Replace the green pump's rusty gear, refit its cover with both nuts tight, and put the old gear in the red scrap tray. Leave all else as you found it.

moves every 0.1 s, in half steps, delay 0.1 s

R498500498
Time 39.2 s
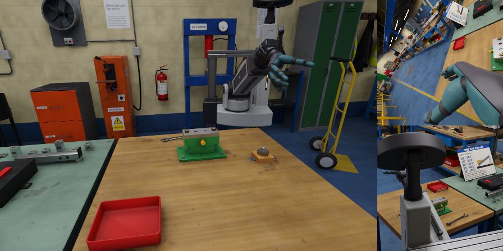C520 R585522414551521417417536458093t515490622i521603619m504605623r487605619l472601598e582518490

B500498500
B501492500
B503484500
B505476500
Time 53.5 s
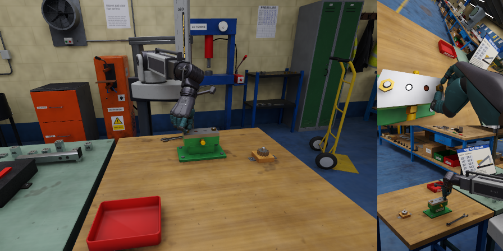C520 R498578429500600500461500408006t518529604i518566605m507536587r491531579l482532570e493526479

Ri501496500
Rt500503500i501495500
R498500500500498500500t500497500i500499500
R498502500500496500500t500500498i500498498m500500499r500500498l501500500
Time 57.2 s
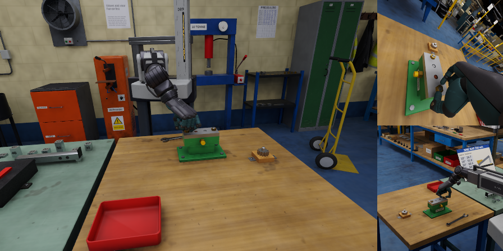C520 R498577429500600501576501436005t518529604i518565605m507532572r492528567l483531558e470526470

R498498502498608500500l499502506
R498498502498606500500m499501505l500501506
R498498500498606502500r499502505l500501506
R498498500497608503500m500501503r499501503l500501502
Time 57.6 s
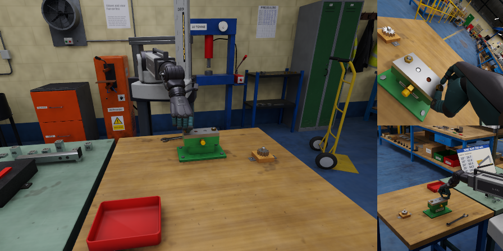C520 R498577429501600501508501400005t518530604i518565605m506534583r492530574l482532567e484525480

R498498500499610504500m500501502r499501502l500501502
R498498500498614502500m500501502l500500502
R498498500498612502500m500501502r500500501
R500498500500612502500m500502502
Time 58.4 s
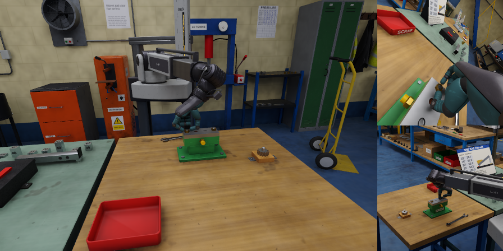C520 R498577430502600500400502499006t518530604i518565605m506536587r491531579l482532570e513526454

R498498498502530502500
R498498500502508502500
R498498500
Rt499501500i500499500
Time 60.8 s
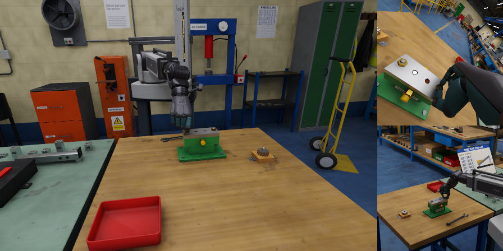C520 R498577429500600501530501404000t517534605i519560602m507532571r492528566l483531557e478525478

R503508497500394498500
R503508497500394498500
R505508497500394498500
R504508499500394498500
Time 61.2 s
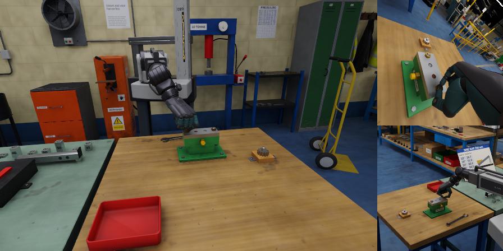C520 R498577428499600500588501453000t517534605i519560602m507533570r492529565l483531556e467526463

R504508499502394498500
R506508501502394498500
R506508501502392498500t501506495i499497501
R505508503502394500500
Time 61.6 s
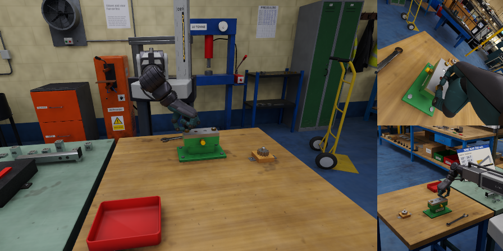C520 R498577428500600500596500529000t518534605i519559603m507533570r492529565l483531556e468526442

R503508503502394500500
R503508503502398500500
R503508503502430500500
hold
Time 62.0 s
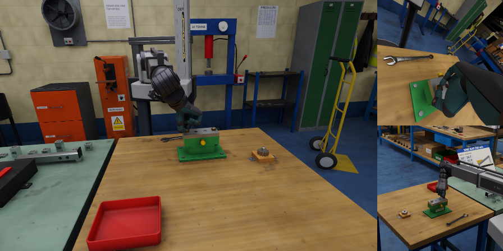C520 R499576429500600500556500583000t518534605i519559603m507533570r492529565l483531556e480526428

Rt500506496i501495498
hold
Rt500505498i501496499
Rt500502499i500498500r500500499l501500500
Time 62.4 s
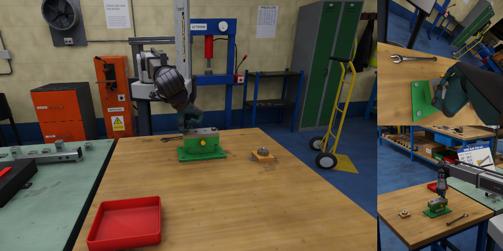C520 R499576429500600500554500584000t519533605i519559602m507533570r492529565l483531556e481526428

R502506502t500499500i500501500r500500501l500500501
R500504502500506500500r499500500l500500501
R500502502500516500500r500500499l500500501
R498502500500548500500t500499500i499502501r500500499l500500499
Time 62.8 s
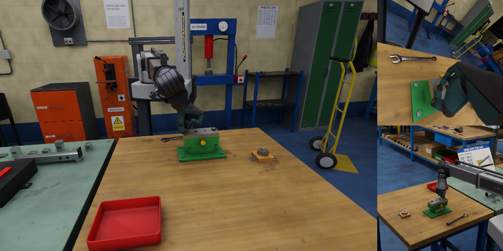C520 R499577429500600500558500581000t519532605i519560602m507533570r492529565l483531557e480526429

R498500500500584500500t500497500i499503501l500500499
R496500501500606500500t500496500i499504501
R496500501498612498500t501496500l500500501
R496500499498612498500
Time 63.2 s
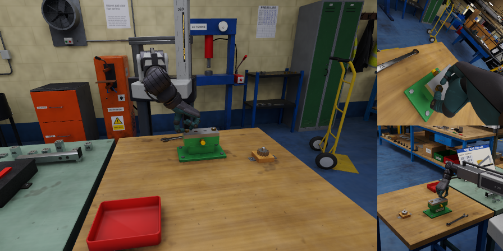C520 R499577429499600501597500524005t519528605i518563603m507533570r492529565l483531556e468526443

R494498499498612500500t500500499m500500503r500500503l500500503
R494498499498612500500t499502499i500501501m500500507r500500505l500500505
R496498501498612500500m500502511r500502509l500500506
R494500501498614502500t499502500i500501501m500501507l500501509
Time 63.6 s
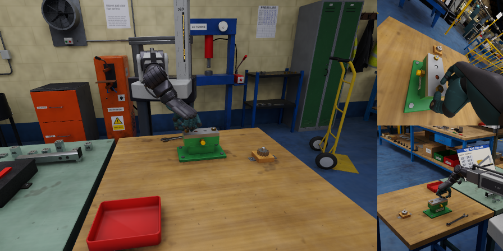C520 R498577429500600502583501445005t518529604i518565604m507533576r492529570l482531561e468526465

R496500501498610502500t499501500r499502507
R498498502496608501500m500501503l500501506
R498498502496608501500l500500504
R498498502498606502500m500501503l500500503
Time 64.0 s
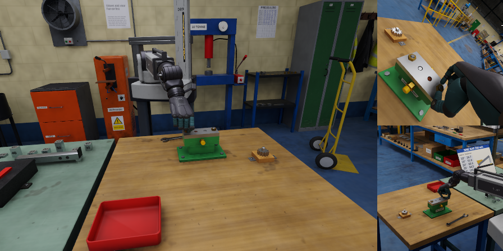C520 R498577429500600501517501402005t517530604i518565605m507534581r491531578l482532569e480525479

R498498500498610502500m499501503
R498498500498612502500m499501503
R498498500498612502500m500501503
R498500500500612502500m500501503
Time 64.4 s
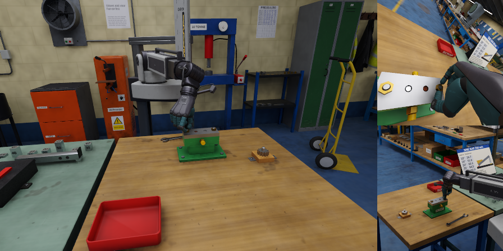C520 R498577430501600501441501419005t517530604i518565605m506535585r491531578l482532570e498525476

R500502500500614502500m500501502
R502502500502612502500
R500502498502610502500
R500500498502580502500l500501501
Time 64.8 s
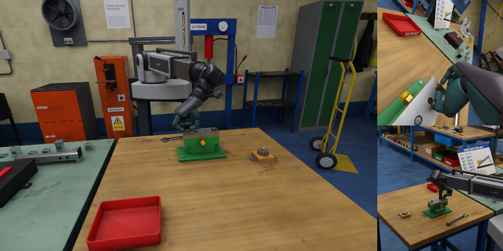C520 R498577430501600499401501488006t517530604i518565605m506536587r491531578l482532570e512526459

R498498498502536502500
hold
R498500500
hold
hold
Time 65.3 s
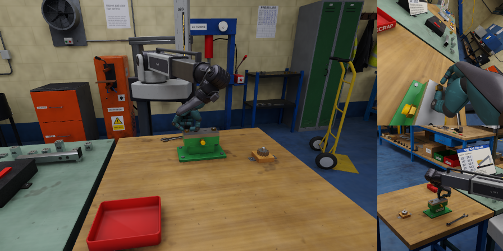C520 R498577430500600500400500504006t517530604i518565605m506536587r491531578l482532570e513526454

Rt500503500i500498500
Rt500505500i500495500
R498502500
Rt500501500i501495499
R496502499500498500500t500500499i500498499
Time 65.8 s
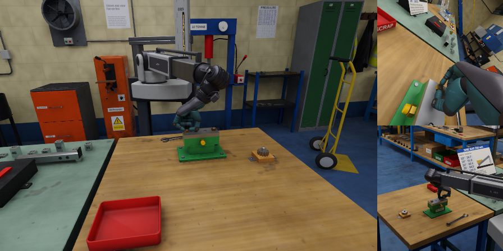C520 R498577430500600500400500504001t517533605i518562605m506536587r491531578l482532570e513526455

R496502499500496500500t501503498i501496498m500499497r500499497l501500499
R498500498500492500500t501506497i501495497m500498496r501499496l501499496
R498500498500482500500i501495497m500498496l502499496
R497500497500446498500t500507496i501493496m500498496r500499496l502499496
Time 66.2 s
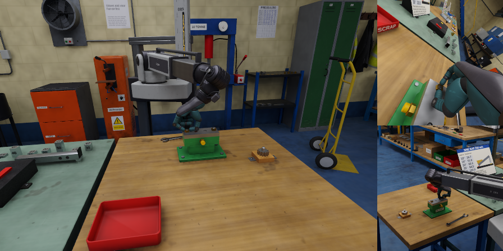C520 R498577430500600500400500497000t518533604i519561604m506534583r492530575l483531566e513527457

R495500497500410498500t500507497m500498496r500499496l501500496
R495500497500394500500m500499496r500499496l501499496
R497500497500390500500m500499496r500499496l501499496
R497502495500388500500m500499496r500499496l501500496
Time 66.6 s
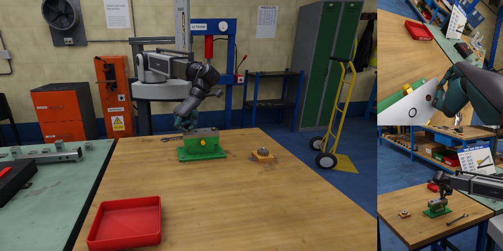C520 R498577430500600501428501431000t517533604i519561604m506533578r492529571l484530561e502526473

R497502495500390498500m500499496r500499496l500500497
R499502496498390498500i501493497m500499496r500499496
R499502496498390498500t502506496m500500496r500500496l500500498
R499502496500392498500
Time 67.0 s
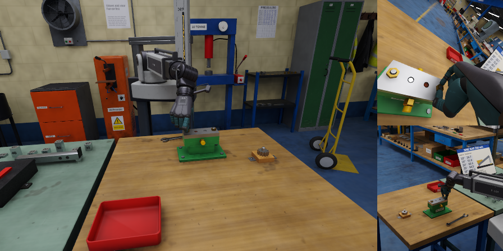C520 R498577429499600501502501400000t516534604i518561604m507532573r492528567l484530558e484526480

R501502496500394498500
R503502497501394496500m500501497r500500497
R503502497501392496500
R503502497501388496500
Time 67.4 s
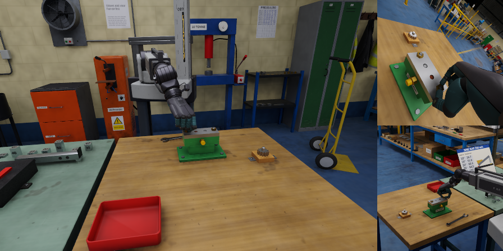C520 R498577429499600500573501432000t517534604i518561604m507533570r492528565l483531556e469526469

R504502499500388498500
R504502499502388498500
R504502501504388499500
R504502501504388499500
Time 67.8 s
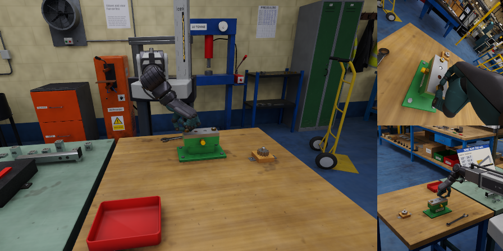C520 R498577428500600499600500507000t517533604i518561604m507533570r492528565l483531556e467526448

R503502503502388498500
R503502503502388500500
R503502505504396501500
R501502504504432501500
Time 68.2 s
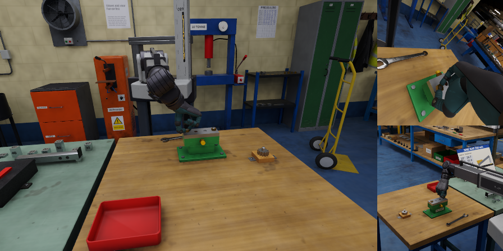C520 R499577429501600499563500577000t518533604i519561604m507533570r492528565l483531556e478526430

R502502502504474501500
hold
R500502502502498502500
hold
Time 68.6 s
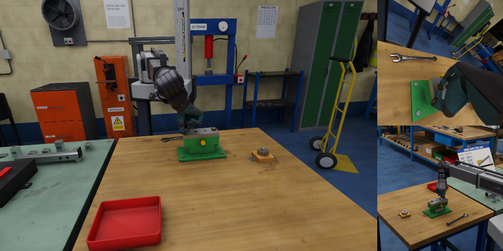C520 R499577429501600500554500584000t518533604i519561604m507533570r492528565l483531556e481526428

hold
R499500504502502502500t500505497i501495497
R499500504502504502500t500502499i500498499r500500499
R500500502502508500500t500500499i500501500r499500500
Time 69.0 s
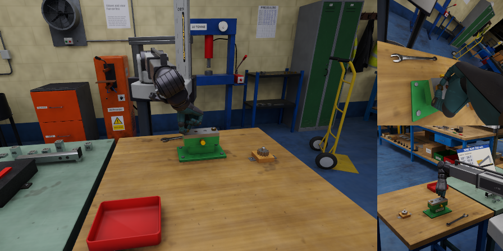C520 R499577429501600500554500584000t518533605i519560604m507533570r492528565l483531556e481526428

R500498502502520500500t500499500r499500500
R498500502500556502500i500501500r500500499
R496500501500590502500t500499500i500501501r500500499
R496498501502608500500t501497500i500503500
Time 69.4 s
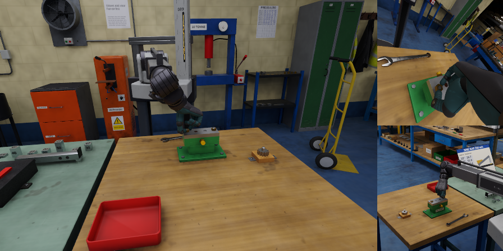C520 R499577428500600499582500557001t518531605i519562604m507533570r492528565l483531556e473526434

R496498501502612500500t501497500i499503500
R496500501500612500500t501497499
R494500501498612500500
R494500501500612502500t500500499
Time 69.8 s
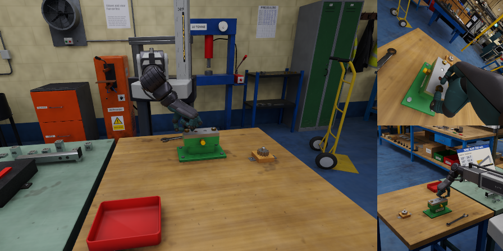C520 R499577428500600500598500479006t519528604i518565605m507533570r492528565l483531556e466526455

R493498503500612502500t500502500m500500506r500500503l500499504
R496498501498612500500t499502500m500501506r500502509l499500508
R496500501498610500500t499502500m500502508l499500507
R496500501498610502500m500501505r500501505l499502509
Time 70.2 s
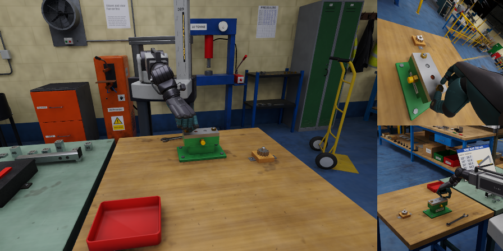C520 R498577429500600501551501414005t518529604i518565605m507534576r492529573l482530563e473526474

R498498502498608502500m500500507r499502505l500502507
R498498502498610502500m500501507l500502506
R498498502498612502500l500501502
R498498500499614504500l500501502
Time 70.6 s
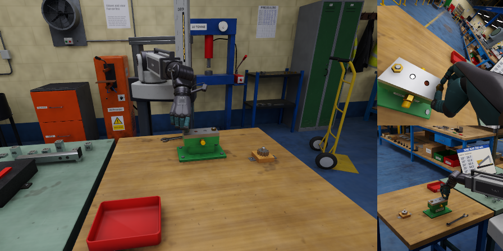C520 R498577430501600501474501403005t518530604i518565605m507534584r491531578l482532569e490525480

R498498500499614504500m499501502l500500501
R498500500500612502500m499501502
R498500500500612502500m500501502
R500500500500614502500m500501501
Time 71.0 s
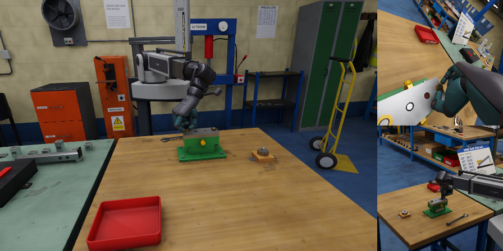C520 R498577430502600500412502453005t518530604i518565605m506535586r491531578l481532570e507526468

R500500498501610504500
R500500498501574504500
R498498498502528502500
hold
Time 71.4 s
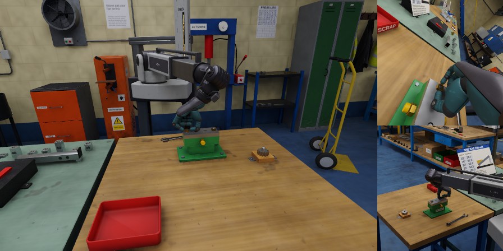C520 R498577430500600500400500504005t518530604i518565605m506536586r491531578l481532570e513526455

hold
Rt500501500i500499500
Rt500505500i501496500
hold
Rt500502500i501495499
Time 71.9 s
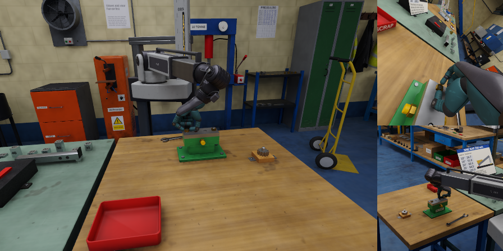C520 R498577430500600500400500504002t518532604i519563605m506536586r491531578l481532570e513526455

R496500499500498500500t500500499i500499499
R496500499500496500500t500503498i500497498m500499498r500499498l501500499
R498500500500492500500t501506497i501495497m500498496r500499496l502499496
R498500498500482500500i501494497m500498496
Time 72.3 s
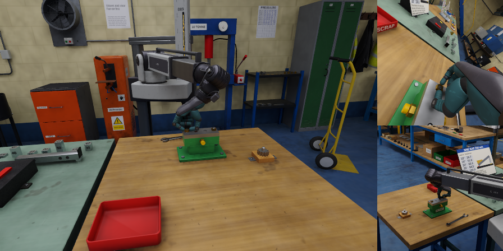C520 R498577430500600500400500501001t518532604i519562604m506535585r491531577l482532568e513526455

R497500497500446498500t500507497i501493497m500498496r500499496l502500496
R495500497500410498500t500505498i500495498m500498496r500499496l502500496
R495500497500394500500t501504499i501496499m500499496r500499496l501499496
R497500497500390500500t501505498m501499496r500499496l501499496
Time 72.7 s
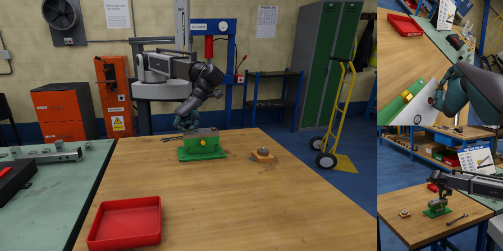C520 R498577430500600501415501447000t517533604i518562604m506533580r491530572l484531563e506526469

R497502497500388500500t501505497i501495497m501499496r500499496l500500497
R497502495498388498500t501506497i501494497m500499496r500499496l500500497
R499502496498390498500t501506497i501493497m500499496r500499496
R499502496498390498500i501493497m500500496r500500496l500500498
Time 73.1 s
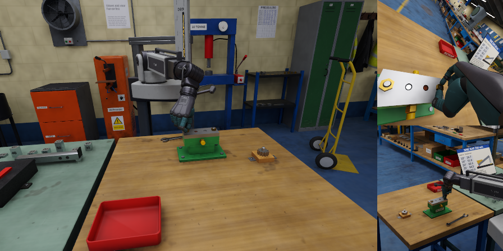C520 R498577429500600501482501402000t517533604i519562604m507532575r492528568l483530559e488526480

R499502496500392498500r500500496
R499500496500394498500m500500497
R501502496501394496500
R503502497501390496500m500501498r500500497
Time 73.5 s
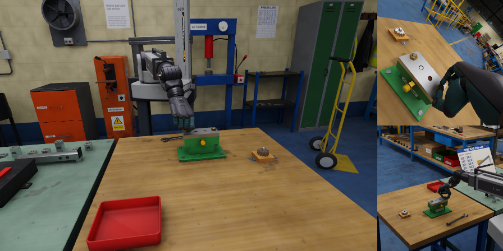C520 R498577429499600501558501418000t517533604i518561604m507532571r492528566l483531557e472526473

R503502497500388498500
R502502498500388498500
R502502498500390498500
R504502499502388498500
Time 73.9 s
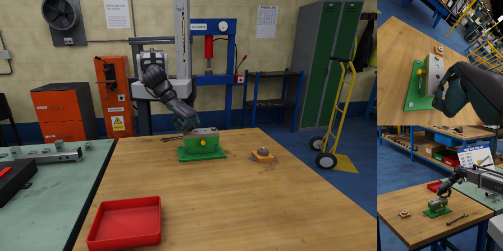C520 R498577429500600499599500487000t517533604i518561604m507533570r492528565l483531557e466526454

R504502501504390499500
R504502501504388501500
R503502503502388500500
R502500502504394501500
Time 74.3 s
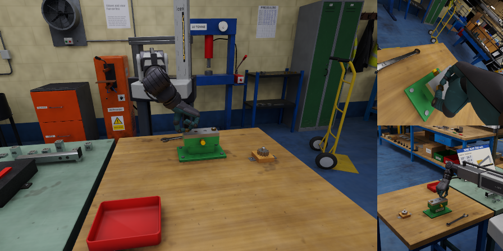C520 R499577429501600499577500563000t518533605i519561604m507533570r492528565l483531557e474526434

R502500502504430501500
R502500502503472503500
R500500502502494502500
hold
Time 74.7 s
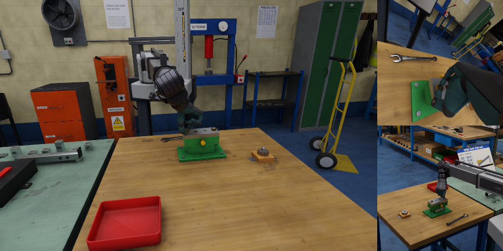C520 R499577429501600500553500585000t519533605i519560604m507533570r492528565l483531557e481526428

Rt500506496i501496498
Rt500502499i500499500r500500499
R500500502502502502500t500499500i500501500r500500501l499500500
R500500502502508502500r499500500l500500499
R500500502500518502500t500499500i500501500r500500499l501500500
R498500500500552502500t500499500i500501500r500500499l501500500
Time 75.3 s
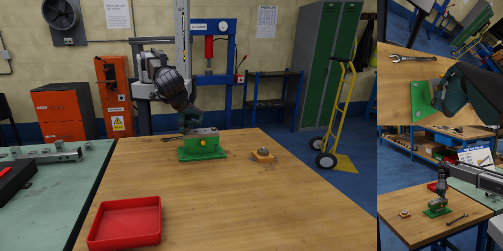C520 R499577429501600500557500582001t519531605i519561604m507533570r492528565l482531556e479526429

R496500499502588502500t500497500i499503501
R494500501502608500500t500497500i499503500
R494500501500612500500t500497499
R494498501500612502500
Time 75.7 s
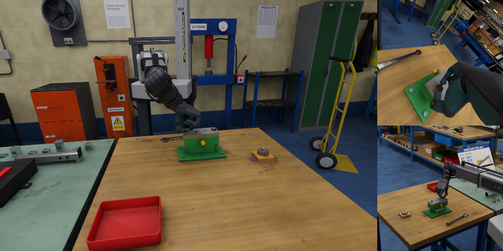C520 R499577428500600501595499532005t519528605i518564605m507533570r492528565l483531556e468526443

R494500501500612502500t500500499m500500502r500500501l500500502
R494500501498612502500t500502500m500501508r500500503l500499505
R494500501498612502500t499502500m499501511r500502507l500501507
R494500501498612502500t499502500m500500508r500502507l500502510
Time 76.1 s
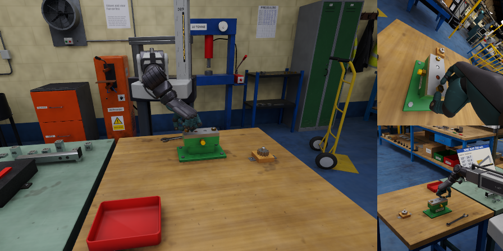C520 R498577428500600501588501452006t519528604i518565604m507533575r492528567l482530559e468526465

R495498503498612500500m500501506r500501504
R497498503498610502500m500501504r499501503
R498498502498608502500r499501503
R498498500498610502500m499501503r499501503l500501502
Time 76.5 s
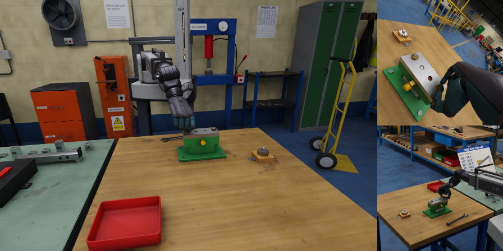C520 R498577429500600502525501403005t518530604i518565604m507534583r492530574l482532567e480525479

R498498500498610502500r500501503l500501502
R498498500497614503500m500501502
R498498500499612504500m500502502
R498498500499612504500l500500502
